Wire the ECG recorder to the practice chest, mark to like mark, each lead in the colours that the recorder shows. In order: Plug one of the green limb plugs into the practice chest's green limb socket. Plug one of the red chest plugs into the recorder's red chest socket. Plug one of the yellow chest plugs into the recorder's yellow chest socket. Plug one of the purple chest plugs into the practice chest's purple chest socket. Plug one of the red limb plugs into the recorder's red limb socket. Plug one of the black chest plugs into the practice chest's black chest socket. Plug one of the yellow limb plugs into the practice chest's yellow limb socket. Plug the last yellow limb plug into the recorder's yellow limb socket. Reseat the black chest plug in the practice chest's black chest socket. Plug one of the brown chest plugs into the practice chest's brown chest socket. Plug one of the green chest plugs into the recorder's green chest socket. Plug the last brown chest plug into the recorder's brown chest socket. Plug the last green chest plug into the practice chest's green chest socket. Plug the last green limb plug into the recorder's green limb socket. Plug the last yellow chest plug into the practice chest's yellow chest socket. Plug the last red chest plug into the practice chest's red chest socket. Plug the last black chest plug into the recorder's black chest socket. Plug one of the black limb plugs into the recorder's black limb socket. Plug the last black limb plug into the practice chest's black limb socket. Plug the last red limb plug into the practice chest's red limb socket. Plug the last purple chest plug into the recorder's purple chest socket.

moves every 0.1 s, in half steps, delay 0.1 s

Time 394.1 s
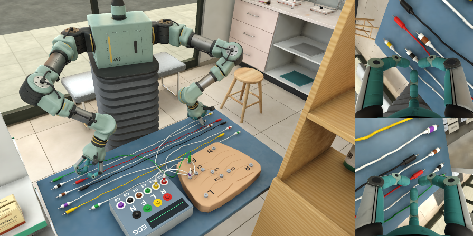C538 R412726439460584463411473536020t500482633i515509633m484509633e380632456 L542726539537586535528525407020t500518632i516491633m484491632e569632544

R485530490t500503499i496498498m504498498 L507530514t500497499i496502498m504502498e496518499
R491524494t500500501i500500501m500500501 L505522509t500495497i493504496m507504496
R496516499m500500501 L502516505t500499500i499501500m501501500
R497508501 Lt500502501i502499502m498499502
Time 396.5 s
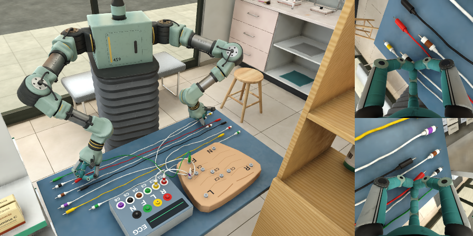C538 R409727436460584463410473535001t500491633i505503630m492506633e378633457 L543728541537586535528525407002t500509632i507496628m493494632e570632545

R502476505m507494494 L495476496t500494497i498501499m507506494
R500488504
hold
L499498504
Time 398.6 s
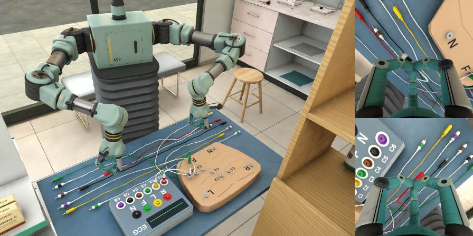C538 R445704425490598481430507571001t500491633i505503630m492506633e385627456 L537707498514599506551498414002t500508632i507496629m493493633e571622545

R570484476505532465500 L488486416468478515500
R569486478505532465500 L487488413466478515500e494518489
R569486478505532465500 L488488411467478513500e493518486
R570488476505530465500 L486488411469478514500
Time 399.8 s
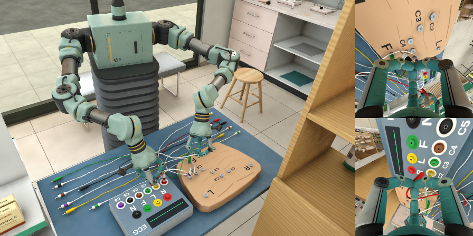C538 R489699410539591483489523597001t500491633i505503630m492506633e405642459 L530704446496590456582477447001t500508632i507496629m493493633e564636535

R573516479499508491500t500508495i494496496m510493492 L490514438
R550520488t500509494i493496495m510492491 L493518458t500494496i497501499m508508493
R523516496t500507495i494496496m509493493 L495514479
Rt500506496i496497497m507494494 Lt500493496i497502498
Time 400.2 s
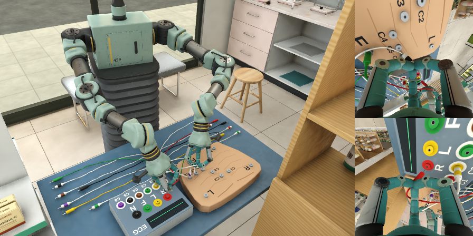C538 R502703405543588481495523597001t500492633i505504630m492507633e424643465 L528707435497588453583476449001t500508633i507496629m494493634e557640527

hold
hold
hold
hold
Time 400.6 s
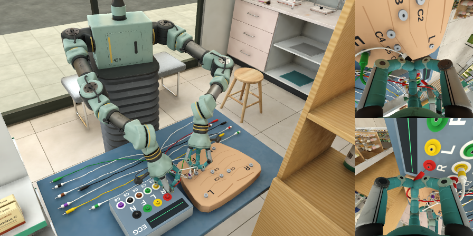C538 R503703405543588481495524597001t500491633i505503630m492507633e427643467 L528707434497588453583476449001t500508633i507496630m494493634e556641526

hold
hold
L495496502
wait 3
R491500507 L500502506
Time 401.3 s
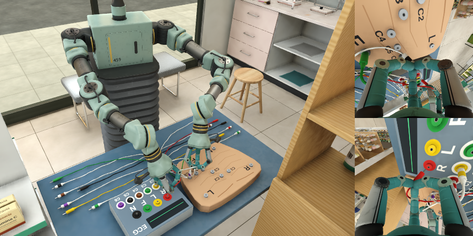C538 R503703405543588481495524597001t500491633i505503630m492507633e427643467 L528707434497588453583476449001t500508633i507496630m494493634e556641526

R487506510 L503508510
R489512511 L501514509
R498512510 L495514502
R505510510 L490512498
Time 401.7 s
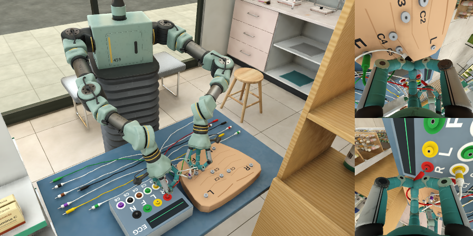C538 R502705406543588480495524597001t500491633i505503630m492507633e425644466 L528709435497588453583476449001t500508633i507496630m494493634e556642527

R506508511 L491510496
R502506507 L492510499t500493495i496502498m509508492
R500506506 L496508500500500500500t500492494i495503497m510509491
R491506505 L500508504t500491494i494503496m511509490
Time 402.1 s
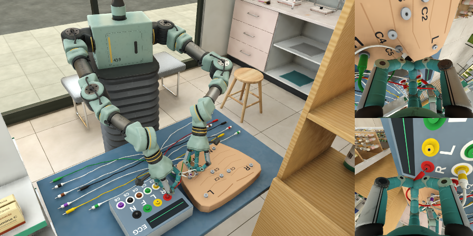C538 R504707406543588481495524597001t500491633i505503630m492507633e428645467 L527711434496588453583476449001t500508633i507496630m493493634e555643526

R485502505 L505506509t500491493i493503495m512510489
R481500505 L506504513
R480500507t500507495i495496496m509493493 L504502517
R480500507t500508495i494496496m510493492 L505502521
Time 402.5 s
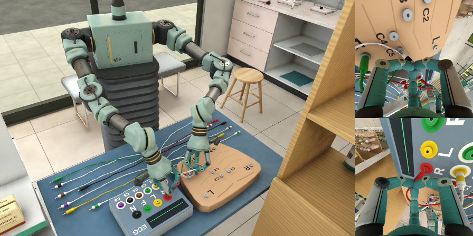C538 R502707406543588480495524597001t500491633i505503630m492506633e426646467 L527711435496588453583476449001t500508633i506496630m493494634e555644527

R477500508t500509494i493495495m511492491 L505502526
R477500510 L506502528
R477500510 L505504530
R482500508 L503506525
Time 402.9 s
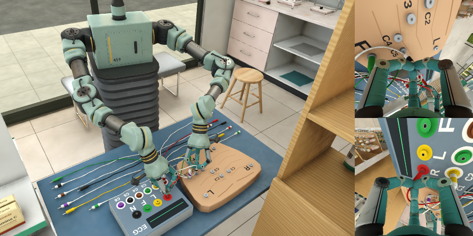C538 R500707407543588480495524597001t500491633i505503630m492506633e421646465 L528710438496588452583476449001t500508633i506497630m493494634e557643529

R487498506 L503506519
R491498505
hold
L500502506
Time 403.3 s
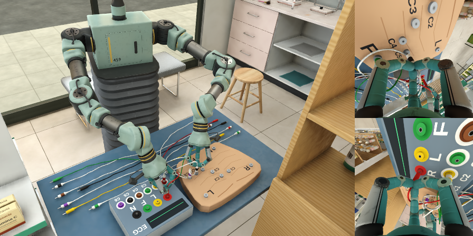C538 R498707408543588480495524597001t500491633i505503630m492506633e418647464 L529711440496588452583476449001t500508633i506496630m493493634e559643531

L498502506
hold
hold
hold
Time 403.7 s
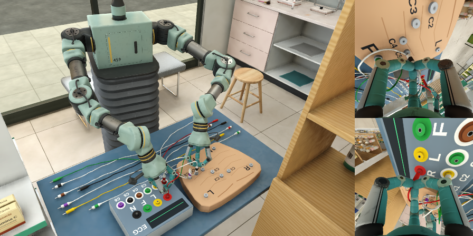C538 R498707408543588481495524597001t500491633i505503630m492506633e417647463 L528711440496588452583476449001t500508633i506496630m493493634e559643531

hold
hold
Rt500507495i494496496m509493493
Rt500505497i498498498m506495495
Rm506495496
Ri497498498m507494495
Ri498498499m505495496
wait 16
R497502503 L500508504
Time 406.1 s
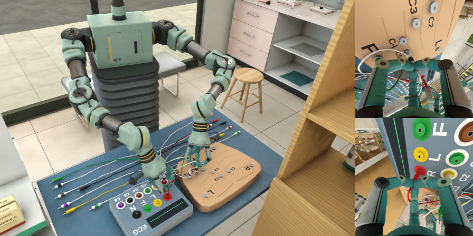C538 R498707408543588481495524597001t500491633i505503631m492506633e417647463 L528711440496588453583476449001t500508633i506496630m493493634e559643531

R497508503 L500514504
R497516503i497498498m506495495 L500520504e491508494
R497520503t500506496i496498497m507494494 L499526504e490512494
R497524503t500507495i495497496m509494493 L499526504e490514494
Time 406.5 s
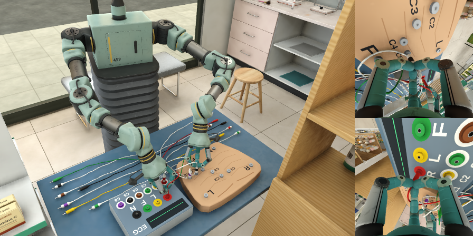C538 R498708408543588480495524597001t500491633i505503631m491506633e418648464 L528712440496588452583476449001t500508633i506496630m493493634e559644531

R497526503t500508495i494496496m510493493 L500532506e491516494
R497526503i493496495m511492492 L502532507
R497524503t500510494i492495494m512492491 L502534507
R497524503
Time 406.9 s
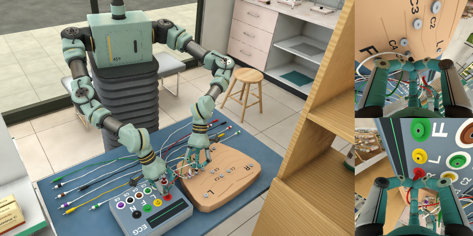C538 R498710408544588480495524597001t500491633i505503630m491506633e419648465 L528713440496587451583475449001t500509632i506497629m492494633e558644531

L500528504
R497512503 L500518504
R494500504 L500506506
R495498502 L500504506
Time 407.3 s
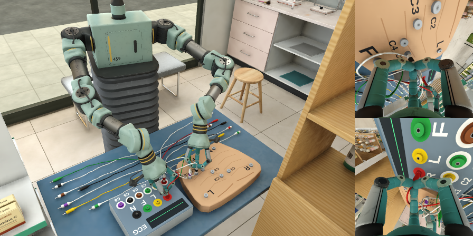C538 R498710408544588480495524597001t500491633i505503630m491506633e420649465 L528713440496587452583475449001t500509632i506497629m492494633e558644531

hold
hold
hold
R496500505
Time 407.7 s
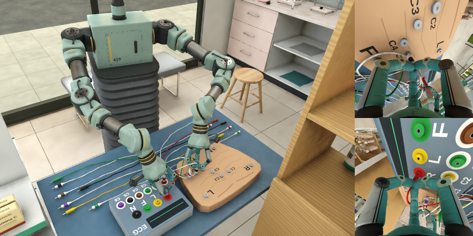C538 R498709408543588481495524597001t500491634i505503631m491506634e419648464 L528713440496588452583476449001t500509632i506496629m492494633e559644531

L500510506
L500516506
L500524506
L500530506
L500534506
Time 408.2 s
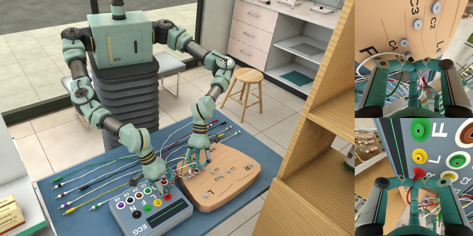C538 R498709408543588480495524597001t500491634i505503631m491506634e419648464 L528713440496588452583476449001t500509632i506496629m492494633e559644531

hold
hold
hold
L500516506
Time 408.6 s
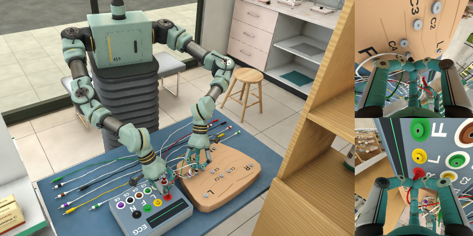C538 R498709408543588480495524597001t500491634i505503631m491506634e419648464 L528713440496587451583475449001t500509632i506497629m492494632e558645531

L499504508
L500502506
hold
hold
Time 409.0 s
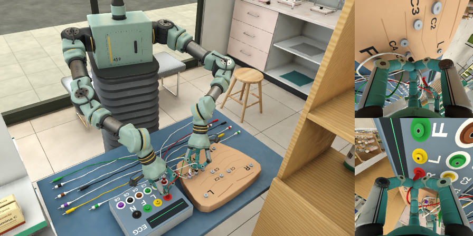C538 R498709408543588481495524597001t500491634i505503631m491506634e419648464 L528713440496588452583476449001t500509632i506496629m492494633e558644531

R496498505t500510493 L498500506i495503496m513509491
R496494505t500505495i497497496m508494493 L498496506t500495496i498501498m508507493
R496492505t500497498i505502500m500499497 L498494506t500503499i505498501m499502497
R494490504t500491499i510505501m494502498 L498492506t500509500i509495503m493498499
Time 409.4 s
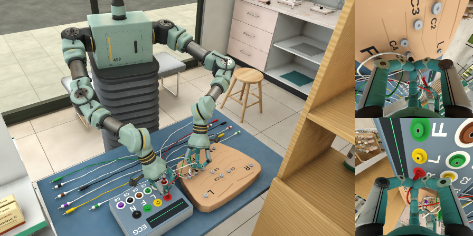C538 R498709408543588481495523597001t500491633i505503631m491506633e418648464 L529713440496588453583476449001t500509632i506496629m492494633e559644531

R491484505t500491500i510506502m492503499 L499486508t500509500i509495503m492497499
R486480507m492503501 L497478512t500507501m493496501
R480472512m497502501 L500470522t500503500m497498500
R470466512 L505462536m499500500
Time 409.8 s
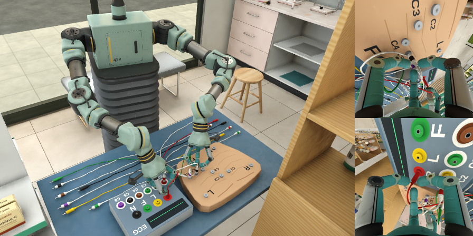C538 R497707408543588480495524597019t500482633i515509632m484509632e416647463 L529711442496588453583476449019t500518633i515492632m485491632e560643532

R451460511 L516458558503504497500t500499500
R432460508501498503500 L524458576507510494500
R412466506502492512500 L531468585515518489500
R400476503502486522500t500501500 L531478585522526483500
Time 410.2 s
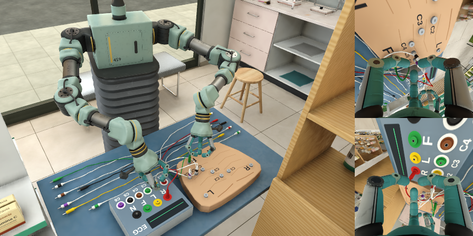C538 R489701409542589481495524597020t500481633i515509632m484509632e406645460 L532704451497589455581476446020t500518633i515491632m484491632e565638538

R397486500502482529500 L530490576525532480500
R405494497502478533500 L529496569526534478500
R412500495501478535500 L528502565526534478500
R420504496503478536500 L526502560526534478500
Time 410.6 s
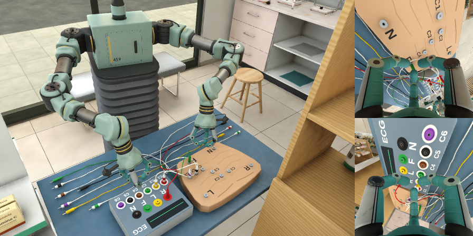C538 R471700409528595485480521596020t500482633i515509632m484509632e396639457 L537703465501595468566476429020t500518633i515491632m484491632e569631544

R424506496501478535500 L525504557526534478500
R429508496501478535500 L524504554526532478500e496466488
R431508496501478535500 L522506554526532478500
R432510497501478535500 L520506553526532478500
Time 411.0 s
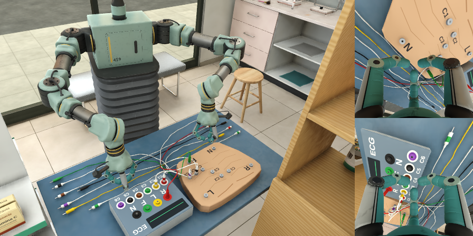C538 R458701408510599489464514592020t500482633i515509632m484509632e395634456 L542704475508598482547480414020t500518633i515491632m484491632e570626545

R434512498501478535500 L519508550526534478500
R434514498501478537500 L521510551526534478500
R435514496501478537500 L521510551526534478500
R432516497503478536500 L520510553526532478500
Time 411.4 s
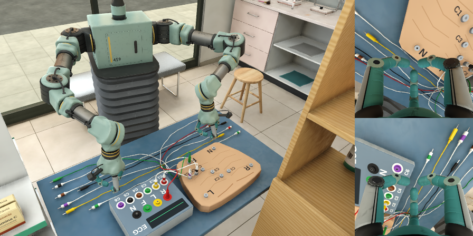C538 R446704407490599489450504587020t500482633i515509632m484509632e397631456 L546706484519598494527489404020t500518633i515491632m484491632e569621543

R432518497503478536500 L520512553526532478500
R431520496501478535500 L521514556527532476500
R430526498501478535500 L521518556527534476500
R426530497501478535500 L522522558526534478500
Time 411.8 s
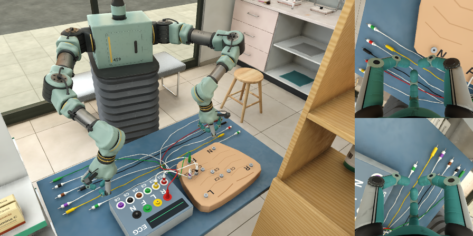C538 R434708406471595488439491579020t500482633i515509632m484509632e399630457 L551709493532595504507502400020t500518633i515491632m484491632e568618541

R422540497501478535500 L524528559526534478500
R420548496500480532500 L527534562526532478500
R426558497500484528500 L529548563523530479500
R437560497500488522500 L528558559520526482500
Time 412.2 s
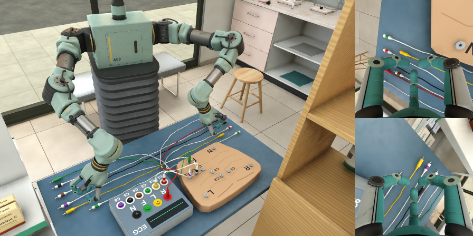C538 R421715405454588484433478571020t500482633i515509632m484509632e399633457 L556714503546588511488518402020t500518633i515491632m484491632e566617538

R456556498 L524562544513518488500
R470548499 L519556529
R485530500 L509536514e505542509
Le505528509
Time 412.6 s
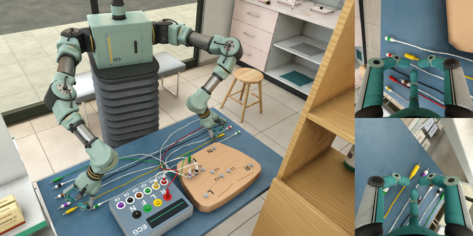C538 R413725404449584482432473568020t500482633i515509632m484509632e399640458 L560725511553584513480527406020t500518633i515491632m484491632e565623536

L499502504500500500500
R499498504 L499498502
hold
R497500503500498500500 L500498500
R487512499500494500500t500503498i497498498m503498498e497520503 L510510502500498500500t500498499i497502499m503501499
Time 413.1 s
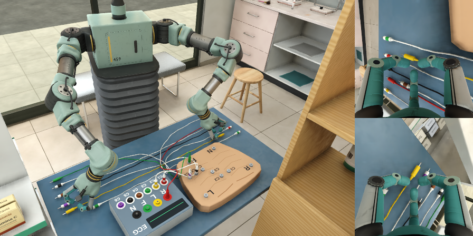C538 R413726404449584482432473568020t500482633i515509632m484509632e399641458 L561726511553584513480527406020t500518633i515491632m484491632e566626538

R478524496500490500500t500502500i499499500m502499500e490528505 L519520505501496498500t500498500i498501500m502501500
R474530496t500503498i497498498m503498498 L523528507t500497498i496502498m503502498
R480528496500494500500t500505497i493496496m506496496 L517526505t500501500i500500501m499500500
R487522499t500499501i500500501m500500501 L509522504t500500501m500500501
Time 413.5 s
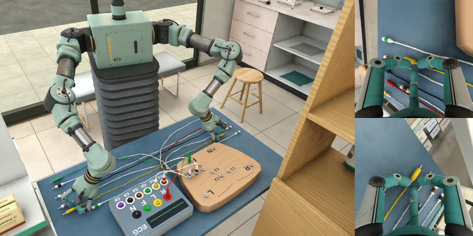C538 R410729403449584480429473565015t500485632i514508632m486508632e397644458 L563729511553584514481527406015t500516632i513493632m486492632e566629538

R496516500t500498502 L503516503
R497508501 L499508502
L499506502
R499504504t500498501m498501501
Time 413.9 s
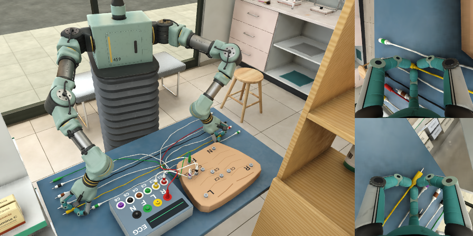C538 R409732402450584480429473565013t500486632i513507632m488508632e397647459 L564732511553584514482527405015t500516633i513492633m487492632e566631538

Rt500497501 L499504502502500501500
Rm497501501 Lt500501500m499501501
Rt500503501m502498501 L500504504t500496500i496502500m502503501
Rm503498501 Lt500495500m503503500
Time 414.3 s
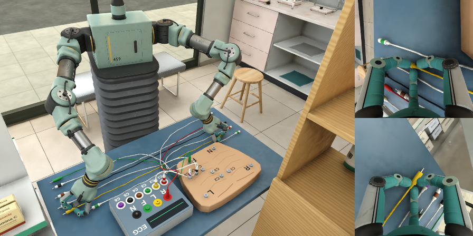C538 R409732402450584480429473565014t500486631i513508632m488508632e397647459 L564732511552584514482527405015t500515632i513492633m487491632e566631538

Rt500504501m503497501 Li495503500m504503500
Rt500504500m504497500 Lt500495500i500500499m500501500
Rt500500499i499499500m500498500 Lt500499499i497501498m502502498
Rt500503498i494497497m504496496 Lt500497497i493503496m506504496
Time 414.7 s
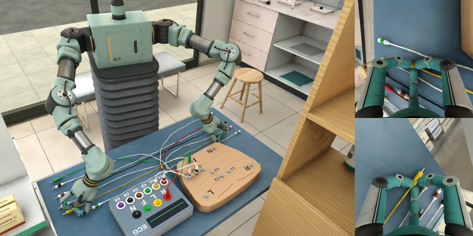C538 R409732402450584479428473564010t500489633i514508633m491507633e397647459 L564732511552584514482527405010t500511633i513493633m489493633e566631538

Rt500503498m504496496 Lt500498498
R496498505 L501498503m505504497
R496492505t500504498m504496497 L501492503
R496484505i497498499m505496496 L501482503
